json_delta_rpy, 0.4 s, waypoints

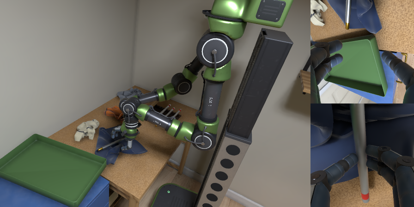R 479 60 50, 20 -9 -98, 88 -42 22, 10, tips 0 -14 145, 12 13 147, -12 12 147. L 419 249 193, 48 -7 -88, -82 33 -47, 59, tips 0 39 145, 12 -38 147, -12 -38 147. Base. Camera 36 956 939, 25 -81 -52, -92 -37 13

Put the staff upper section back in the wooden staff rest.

{"right": {"position": {"x": -30.2, "y": -78.9, "z": 28.4}, "rotation": {"roll": -0.4, "pitch": 0.0, "yaw": 3.3}, "grip": 0.00, "thumb": {"thumb_x": 0.0, "thumb_y": 16.7, "thumb_z": -7.0}, "index": {"index_x": 0.0, "index_y": -12.4, "index_z": -4.8}, "middle": {"middle_x": 0.0, "middle_y": -13.5, "middle_z": -5.5}}, "left": {"position": {"x": -0.1, "y": -0.5, "z": 0.1}, "rotation": {"roll": 0.1, "pitch": 0.0, "yaw": 0.0}, "index": {"index_x": 0.0, "index_y": -0.6, "index_z": 0.0}, "middle": {"middle_x": 0.0, "middle_y": -0.1, "middle_z": 0.0}}, "base": {"forward": 0.2, "left": 0.0, "turn_left": 0.0}}
